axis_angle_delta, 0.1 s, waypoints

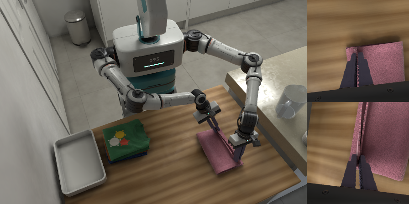R 414 259 846, 26 41 -87, 10 -91 -40, 8. L 595 287 838, 22 -7 -97, 11 -99 10, 4. Base. Camera 1001 -236 1952, -61 16 -78, 28 96 -2

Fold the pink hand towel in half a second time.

right position: -0.1 1.1 0.4; rotation: 1.00 0.06 0.01 2.5; gripper: 3.6
left position: -0.1 1.3 -0.1; rotation: -0.47 -0.61 0.63 0.2; gripper: 3.6
